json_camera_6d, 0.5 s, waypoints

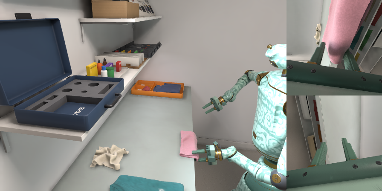R 487 113 1561, -84 51 15, -53 -78 -34, 39. L 315 370 1220, -95 14 27, 22 92 33, 45. Base. Camera 1606, 0 -92 -38
{"right": {"position": [0.487, 0.113, 1.561], "rotation": [0.052, 0.366, -0.929, -0.533, -0.777, -0.336], "gripper": 0.039}, "left": {"position": [0.315, 0.370, 1.220], "rotation": [0.207, -0.374, 0.904, 0.225, 0.918, 0.328], "gripper": 0.045}, "base": [0.000, 0.000, 0.000]}

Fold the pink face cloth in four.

{"right": {"position": [0.488, 0.113, 1.561], "rotation": [0.052, 0.366, -0.929, -0.531, -0.778, -0.336], "gripper": 0.039}, "left": {"position": [0.326, 0.363, 1.215], "rotation": [0.208, -0.374, 0.904, 0.220, 0.918, 0.330], "gripper": 0.022}, "base": [0.000, 0.000, 0.000]}
